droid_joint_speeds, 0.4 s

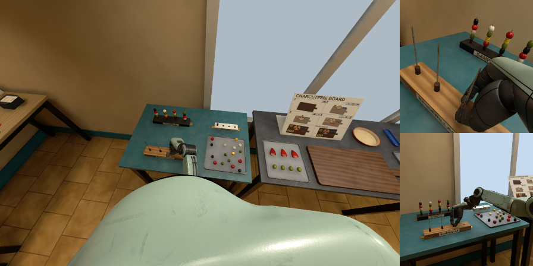R joints 13 -2 96 27 -58 -6, 581 7 55, 8 38 -92, 99 -11 4, 4, tips 20 40 149, 22 72 150, 8 54 76, -13 52 67. Torso joints 779. Base. Camera 97 -24 927, 53 -19 -83, -34 -94 0

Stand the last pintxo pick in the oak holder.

[0.34, 0.09, 0.13, 0.08, -0.30, -0.14, 0.87, -0.002, -0.008, 0.000, 0.000, 0.008, 0.000, 0.000, -0.002, 0.023, 0.000, -0.006, 0.023, 0.000, 0.000, 0.000, 0.000]
